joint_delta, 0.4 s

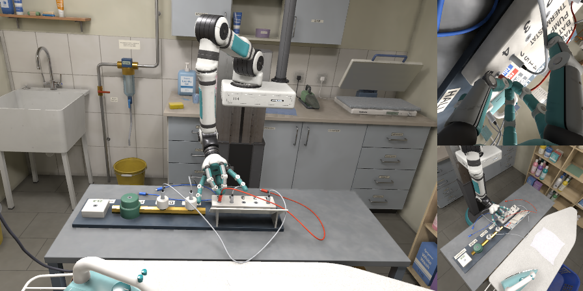R joints 32 60 127 -44 -62 14, 535 -117 85, 82 21 -54, 57 -20 80, 1, tips 0 -7 143, 90 -29 145, 7 5 145, -7 8 146, -89 -29 145. Torso joints 892. Base. Camera 1527 -186 706, -91 5 -40, 3 100 6

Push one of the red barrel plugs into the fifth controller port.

R449443530603614403499t500500499i500500500m495499498r504497498l499500500 B500500500
